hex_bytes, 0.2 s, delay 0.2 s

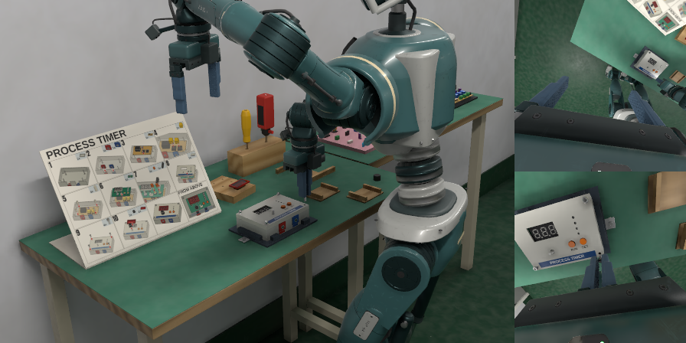R 92 729 1604, 0 100 1, 71 0 70, 7. L -134 379 1300, 0 100 0, 48 0 88, 110. Base. Camera 818, -2 38 92, 100 4 0

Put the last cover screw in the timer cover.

8077FD81C800800800FF3800800800800800800000800800800
